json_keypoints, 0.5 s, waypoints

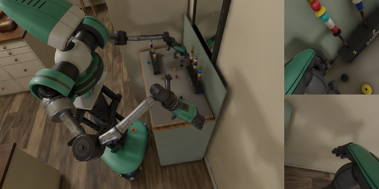R 578 -173 1158, 0 0 -100, 100 0 0, 96, tips 15 -12 123, 21 106 124, 4 106 125, -13 107 122, -28 104 102. L 489 514 889, 2 -1 -100, -100 -8 -2, 20, tips 17 -22 106, 17 -71 107, 6 -44 74, -10 -40 66, -21 -40 59. Base. Camera 580 -575 1865, -25 57 -78, 96 23 -14
{"right": {"points": [578.5, -172.7, 1278.1, 520.4, -172.8, 1158.2, 636.4, -172.8, 1158.1], "thumb": [14.9, -12.0, 123.1], "index": [21.1, 105.6, 124.2], "middle": [3.9, 106.3, 125.3], "ring": [-12.5, 106.7, 121.6], "little": [-28.2, 104.3, 102.2]}, "left": {"points": [486.4, 515.4, 1009.3, 468.7, 512.4, 889.0, 508.9, 515.8, 889.7], "thumb": [16.6, -22.2, 106.2], "index": [16.9, -71.4, 107.5], "middle": [6.5, -43.6, 74.1], "ring": [-9.9, -40.2, 65.7], "little": [-21.0, -39.5, 59.2]}, "base": [0.0, 0.0, 0.000]}

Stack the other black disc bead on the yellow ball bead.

{"right": {"points": [578.2, -173.0, 1278.3, 520.1, -173.0, 1158.3, 636.1, -172.9, 1158.2]}, "left": {"points": [493.4, 514.9, 924.2, 477.0, 511.8, 803.7, 516.9, 518.6, 804.9], "middle": [6.5, -43.5, 74.2], "ring": [-9.9, -40.2, 65.8], "little": [-20.6, -39.6, 59.3]}, "base": [0.1, -0.1, 0.000]}
